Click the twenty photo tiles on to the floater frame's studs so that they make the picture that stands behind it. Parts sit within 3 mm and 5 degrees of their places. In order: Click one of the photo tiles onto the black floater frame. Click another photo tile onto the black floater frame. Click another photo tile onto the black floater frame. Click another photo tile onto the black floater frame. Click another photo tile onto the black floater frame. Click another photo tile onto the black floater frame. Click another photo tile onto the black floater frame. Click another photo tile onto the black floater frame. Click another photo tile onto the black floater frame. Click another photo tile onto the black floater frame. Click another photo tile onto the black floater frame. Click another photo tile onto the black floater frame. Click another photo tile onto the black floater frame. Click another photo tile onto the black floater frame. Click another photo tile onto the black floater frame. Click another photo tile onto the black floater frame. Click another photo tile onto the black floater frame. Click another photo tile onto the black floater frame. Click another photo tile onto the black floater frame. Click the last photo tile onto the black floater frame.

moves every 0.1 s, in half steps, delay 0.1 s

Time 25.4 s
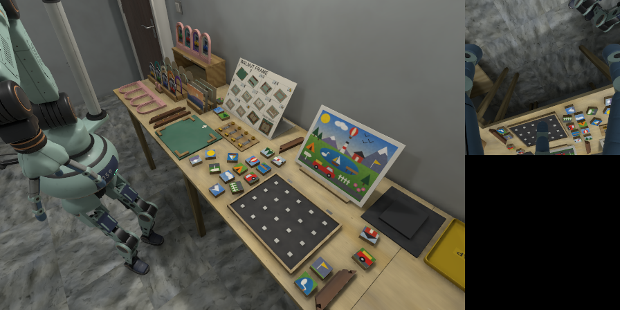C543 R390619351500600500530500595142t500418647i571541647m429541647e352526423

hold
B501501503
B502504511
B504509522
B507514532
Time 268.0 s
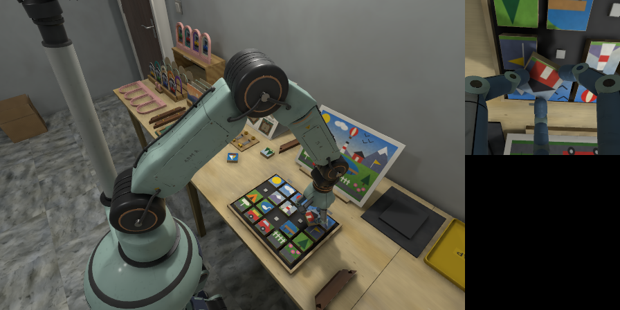C543 R562684370500600500475500597043t500474645i528514646m472513646e508554359

R470510507500456500500
R480506506501470502500
R488504504501482502500
R496502500500492500500
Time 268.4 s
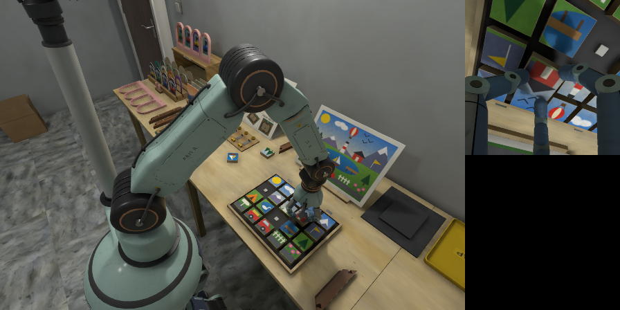C543 R555686372500600500443500582043t500474645i528514646m472513646e506553360

R497500499500496500500
hold
R500500500
hold
R500502500
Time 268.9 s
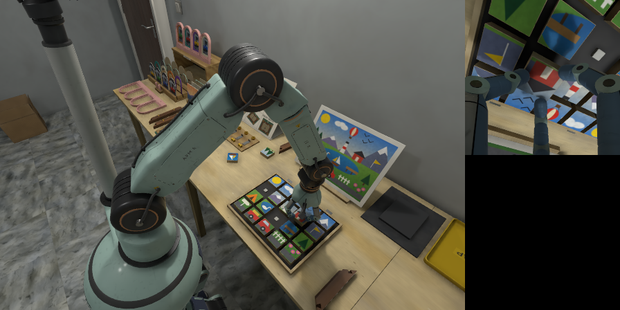C543 R554686372500600500439500580043t500474645i528514646m472513646e506553360

R502510499
R501518497
R501518497
R500512500
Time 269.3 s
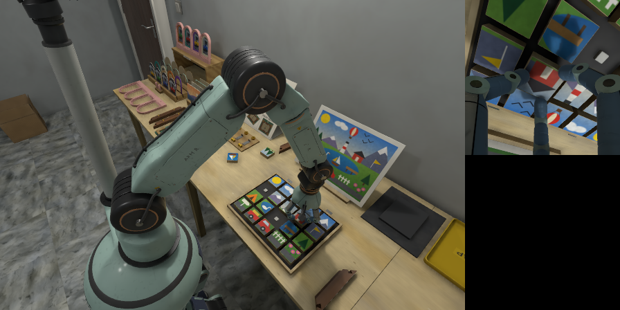C543 R554689372500600500440500580043t500474645i528514646m472513646e508554360

R500510500
R500512500
R500516500
R500518500
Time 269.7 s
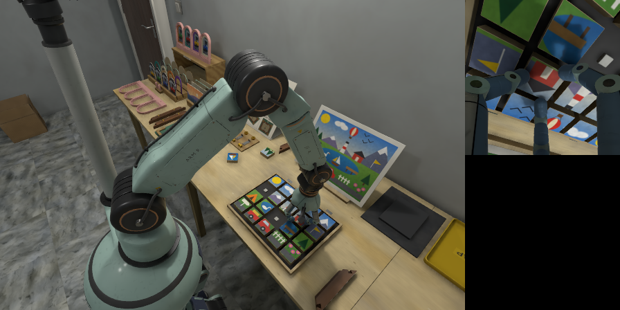C543 R554692372500600500440500580043t500474645i528513646m472513646e509556361

R500522500t500503499
R500526500i488496497
R500526500
R500524500
R500514500
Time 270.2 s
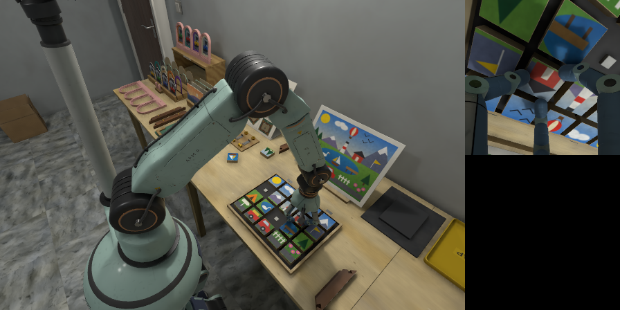C543 R554692372500600500440500580043t500475644i529513645m472514646e510557361

R500504500
R500500500
R500496500
R500496500
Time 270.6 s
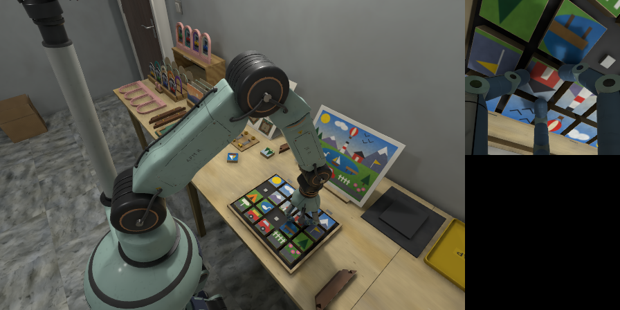C543 R554692372500600500440500580043t500474645i528513646m472513646e509556361

R500496500
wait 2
Rt500501500i490497497m510497497
R500496500t500495501i497501499m503501499
Rt500487502i505506500m495506500
Rt500485501i507508500m492507500
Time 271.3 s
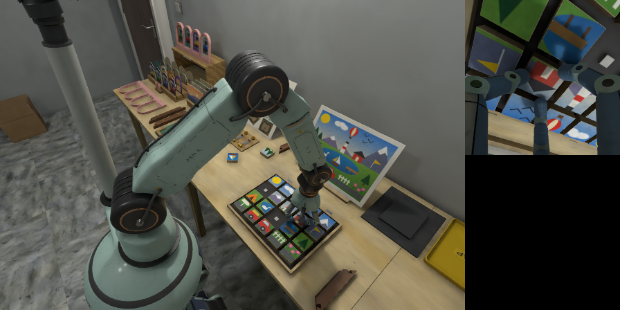C543 R554692372500600500440500580044t500472645i528513646m472513646e509556361

Ri508508500m491507500
Rt500495500i505504500m495504500
Ri502501500m498502500
hold
R500498500
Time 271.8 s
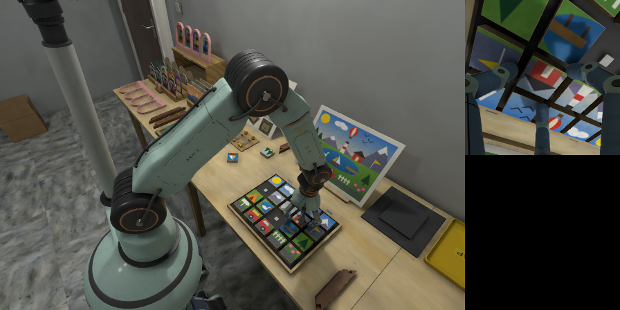C543 R554691372500600500440500580066t500459646i535521646m464521646e509556361

R500496500i502500500
R500488500i501500500
R500476500
R494472519
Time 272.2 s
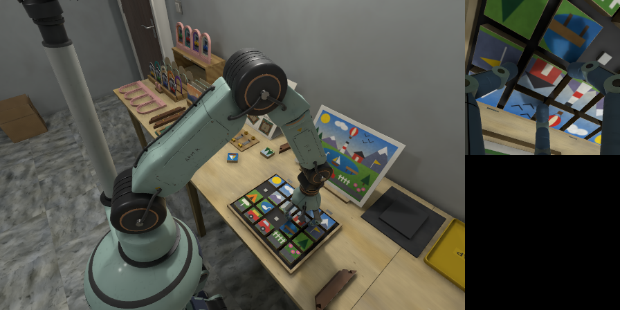C543 R554689372500600500440500580067t500459646i536520646m464521646e508555361

R488478554
R482484589
R475486611
R473486623500498500500
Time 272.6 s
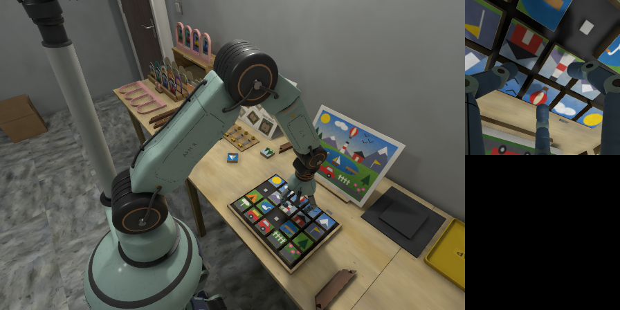C543 R551685386500600500440500580067t500459646i536520646m464521646e504552365

R471490624
R473496623
R473500625503498501500
R473500625
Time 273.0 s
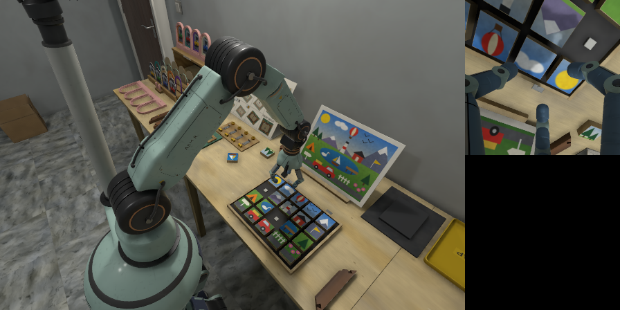C543 R546683413500600499439501579067t500459646i536520646m464521646e500555378

R473502623500498500500
R471504624500498500500
R472508621
R474512613503498501500
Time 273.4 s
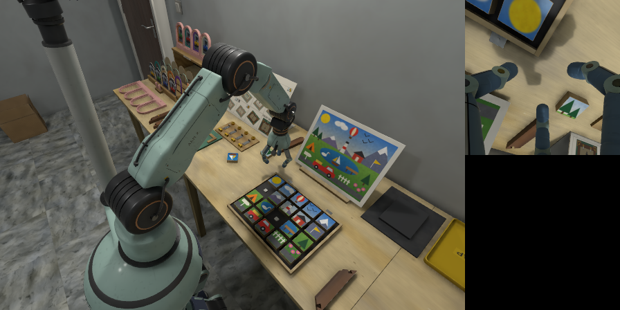C543 R540683440500600499438501578067t500459646i536520646m464521646e496562392

R477514603
R482514582
R488510558502498499500
R492506536
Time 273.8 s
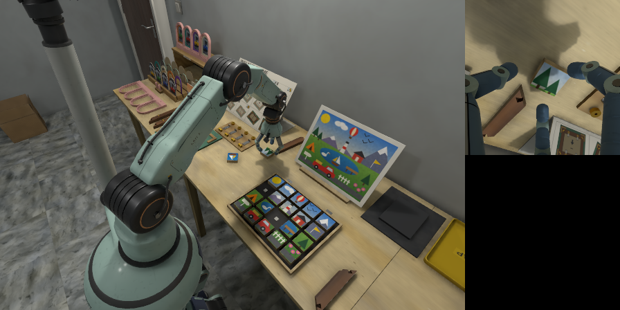C543 R536686461500600499437500578067t500459646i536520646m464521646e494573403

R496504518
R498502510
hold
hold
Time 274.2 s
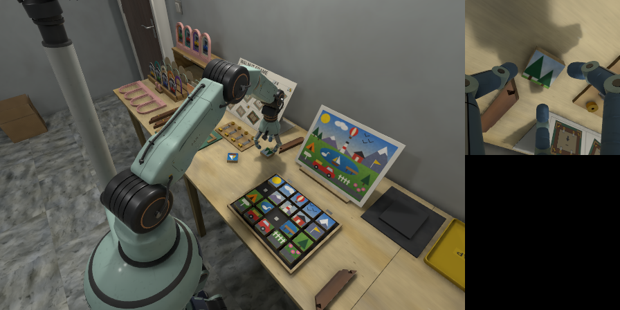C543 R535687465500600500436500577067t500459646i536520646m464521646e493577406

hold
R499514498
R499528498
R499532498
R500526500
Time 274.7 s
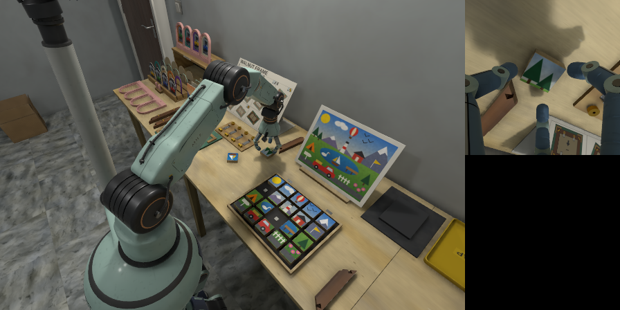C543 R535690465500600500436500577067t500459646i536520646m464521646e494578406

R500520500
R500512500
hold
hold
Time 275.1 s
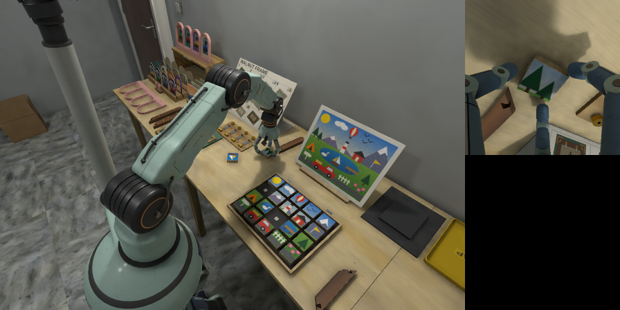C543 R535694465500600500436500577067t500459646i536520646m464521646e494581407

Rt500506500i495497500m505497500
Rt500512500i490494500m510494500
Rt500512500i490494500m510494500
Rt500504500i496498500m504498500
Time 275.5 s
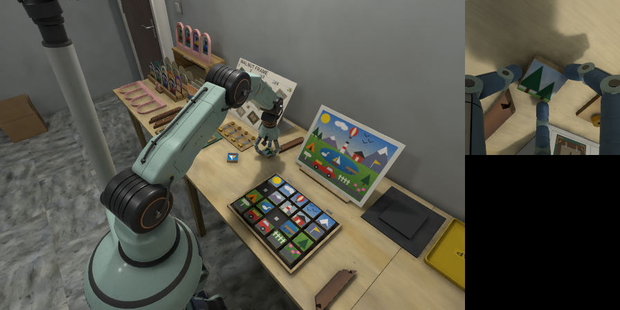C543 R535694465500600500436500577052t500467647i530517646m470517646e494581407

Rt500504499i495497499m505497499
Rt500506498i491495497m510495497
Rt500509497i488493496m513493496
hold
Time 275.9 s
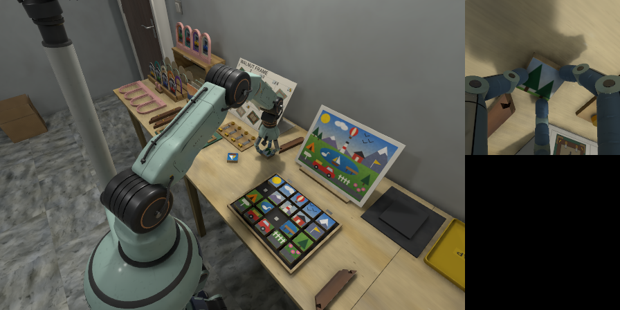C543 R535694465500600500436500577043t500474645i528514646m472515647e494581407

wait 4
R500498500
hold
R500496500
R500490500
R500482500
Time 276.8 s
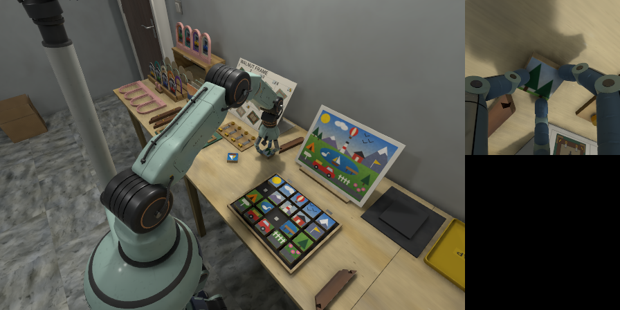C543 R535694465500600500436500577043t500474645i528513646m472514647e494581407

R500474500
R500468500
R500470500
R500480500
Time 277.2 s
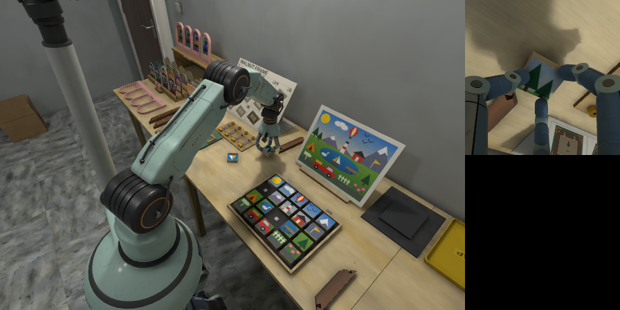C543 R535689465500600500436500577043t500474645i528513646m472514647e493577406

R500490500
R500494500
hold
hold
